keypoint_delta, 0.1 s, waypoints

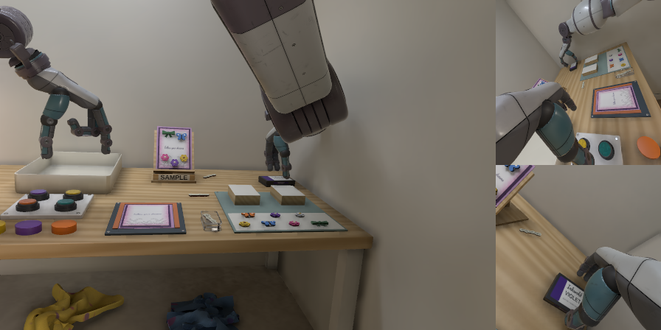R 115 235 1146, 12 99 4, -33 0 94, 82, tips 21 7 153, 30 110 155, 5 108 155. L -352 148 788, 1 100 1, -73 1 -68, 68, tips 21 2 153, 21 -118 154, 9 -54 93. Base. Camera 279, 1 20 98, 100 -7 0

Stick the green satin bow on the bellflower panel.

R500474499496499507502500492t501504500i500499500m501498499 L500501499503500503497500496t500499500i500500500m500500498 B500500500
